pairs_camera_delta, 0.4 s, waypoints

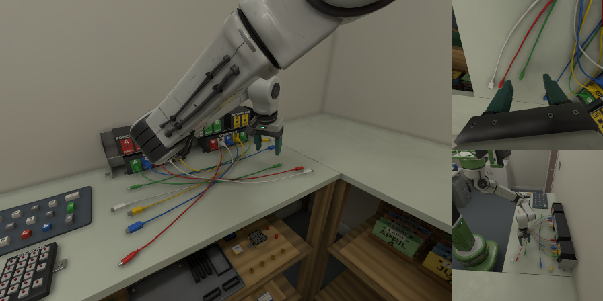R 150 -8 732, 17 75 63, -84 -22 49, 62. Base. Camera 419, -3 -89 -45

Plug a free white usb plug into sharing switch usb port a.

position x=+82 y=+23 z=-54 rotation rx=-1.9 ry=+22.4 rz=+14.2 | base forward=+0 left=+0 turn_left=+0.0
